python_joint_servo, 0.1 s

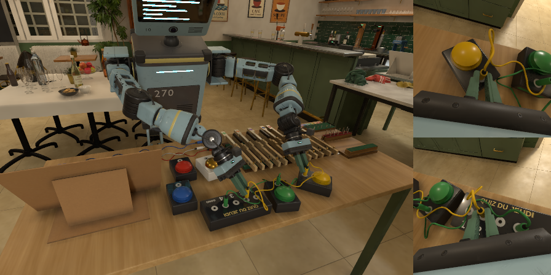R joints 103 -6 -105 50 61 -34 44, 682 120 83, 59 38 -71, 54 -84 0, 13. L joints 109 62 -115 92 40 -31 66, 624 422 68, 71 1 -71, 2 -100 0, 13. Torso joints 445. Base. Camera 1207 -208 602, -84 29 -47, 32 95 2
right.servo_j([1.793, -0.099, -1.840, 0.879, 1.069, -0.602, 0.765])
right.gripper.move(0.013)
left.servo_j([1.901, 1.088, -2.002, 1.614, 0.705, -0.542, 1.156])
left.gripper.move(0.013)
torso.move(0.445)
base.move(0.000, 0.000, 0.000)

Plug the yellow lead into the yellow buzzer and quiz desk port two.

right.servo_j([1.779, -0.109, -1.841, 0.858, 1.071, -0.596, 0.753])
right.gripper.move(0.000)
left.servo_j([1.903, 1.090, -2.000, 1.617, 0.700, -0.547, 1.158])
left.gripper.move(0.000)
